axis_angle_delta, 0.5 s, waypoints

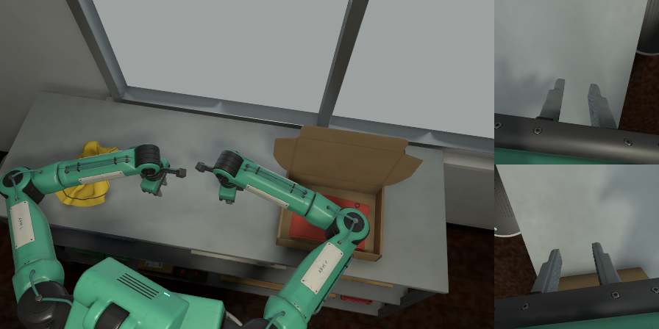R 532 -89 185, 1 1 -100, 100 2 1, 40. L 523 144 167, 0 0 -100, -99 16 0, 31. Base. Camera 10 -232 1457, 45 8 -89, 17 -99 0

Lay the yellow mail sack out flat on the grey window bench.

right position: 0.0 -0.1 0.0; rotation: 0.99 -0.15 -0.04 0.1
left position: -0.1 -0.1 0.0
base: -0.1 12.2 0.2
